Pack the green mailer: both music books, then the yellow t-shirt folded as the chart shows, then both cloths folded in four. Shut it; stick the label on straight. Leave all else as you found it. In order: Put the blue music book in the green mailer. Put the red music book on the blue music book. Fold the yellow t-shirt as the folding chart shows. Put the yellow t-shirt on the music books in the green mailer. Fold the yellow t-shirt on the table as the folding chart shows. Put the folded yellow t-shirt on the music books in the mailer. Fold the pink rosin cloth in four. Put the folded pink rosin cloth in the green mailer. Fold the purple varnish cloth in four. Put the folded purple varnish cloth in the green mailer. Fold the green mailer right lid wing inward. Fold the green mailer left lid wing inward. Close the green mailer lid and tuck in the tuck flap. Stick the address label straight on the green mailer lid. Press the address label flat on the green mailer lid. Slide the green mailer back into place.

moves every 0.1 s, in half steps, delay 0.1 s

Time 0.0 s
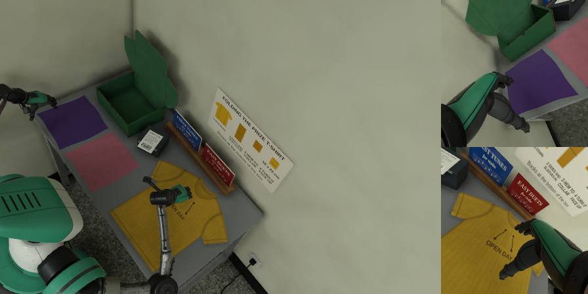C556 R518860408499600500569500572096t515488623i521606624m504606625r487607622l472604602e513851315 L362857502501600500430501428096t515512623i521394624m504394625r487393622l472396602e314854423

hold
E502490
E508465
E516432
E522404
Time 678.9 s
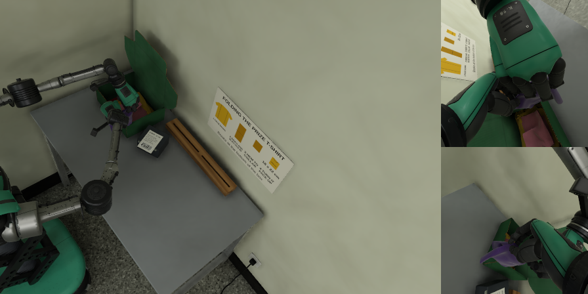C556 R441829485511595531438482576000t514543622i524556625m505558626r487552622l472554609e452783370 L457827499501598521426486566000t516457622i520442625m503444625r488449622l473447609e366788472

R480500502488504490500 L482500500490502487500
R477498502485506487500 L477502502489504485500
R479498500483506486500 L477500502487504481500
R476498500483508486500 L476502500486504480500
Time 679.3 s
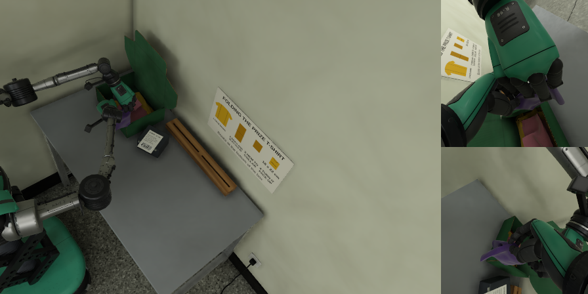C556 R438830485519596521439495579000t514543622i524556625m505558626r487552622l472554609e450777374 L453827499511598515427498568000t516457622i520442625m503444625r488449622l473447609e357797479

R473500501483508486500 L474502499486504480500
R473500501482508484500 L473502501486506480500e455536519
R476498500482506484500e474464533 L475502502486506480500m501509496e456532515
R477498502483506486500t505528486 L475502502486504480500
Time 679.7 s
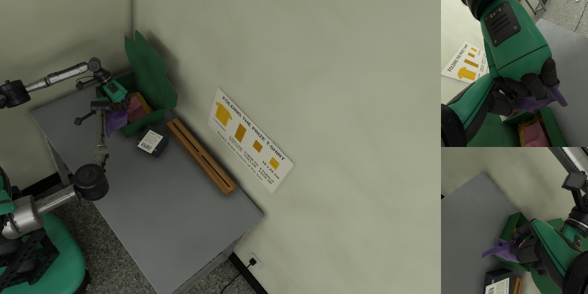C556 R433830484530595508444511582000t514543622i524556625m505558626r487552622l472554609e445771381 L448828499526596504430516570000t516457622i520442625m503444625r488449622l473447609e347805482

R477498502485506487500 L477502502487504481500
R479500500486506488500i496483493l500499500 L482502500487504484500
R482500500488506490500m500489495 L484502500490504487500
R487500500491504492500 L487502500492502491500
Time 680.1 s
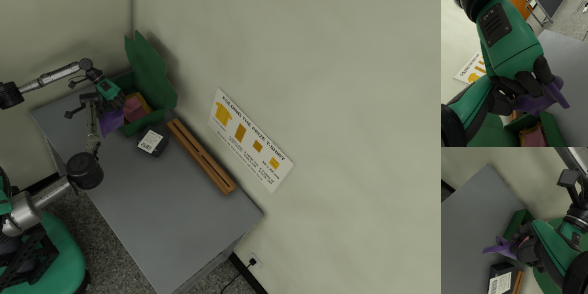C556 R429830484539592496449525582000t513543623i521556625m505558626r487552622l472553609e440767386 L445828499538592495435531570000t516457622i520442625m503444625r488449622l473447609e341811483

R492500501492502494500i499481492r500498499 L492502501495502493500
R496498499
Rt507528485 L498500499498500499500
Rr500499500
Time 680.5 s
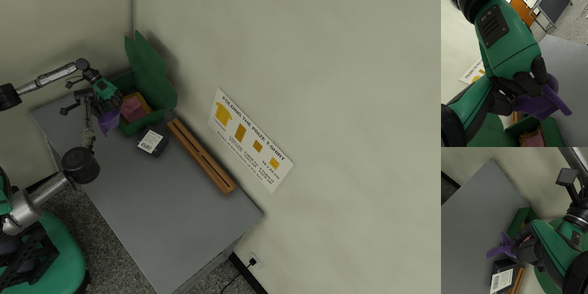C556 R427830484542590492451530582000t511542623i516556625m504558626r487551622l472553609e438766388 L443828499542590492438535570000t516457622i520442625m503444625r488449622l473447609e340813483

hold
hold
B501500500
B504501500
